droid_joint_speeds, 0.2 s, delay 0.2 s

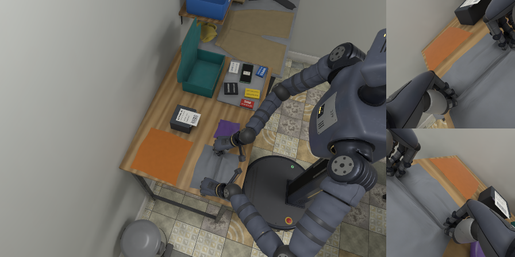R joints 28 8 -68 91 -4 -76 62, 459 63 15, 0 1 -100, 99 14 0, 0, tips 14 40 124, 23 50 126, 5 50 125, -13 47 122, -27 49 109. L joints 37 59 -76 105 23 -39 54, 474 252 15, 0 -1 -100, -96 27 0, 0, tips 15 -39 125, 22 -52 126, 5 -47 124, -12 -47 122, -28 -49 110. Torso joints 808. Base. Camera 462 558 1217, 12 -44 -89, -97 -24 -1

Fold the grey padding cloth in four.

[0.02, 0.02, 0.05, 0.21, 0.03, -0.21, -0.05, 1.00, 0.000, 0.000, 0.000, 0.000, 0.000, 0.000, 0.000, 0.000, 0.000, 0.000, 0.000, 0.000, 0.000, 0.000, 0.000, 0.06, 0.12, 0.02, 0.20, 0.09, -0.10, -0.05, 1.00, 0.000, 0.000, 0.000, 0.000, 0.000, 0.000, 0.000, 0.000, 0.000, 0.000, 0.000, 0.000, 0.000, 0.000, 0.000, 0.001, 0.000, 0.000, 0.00]
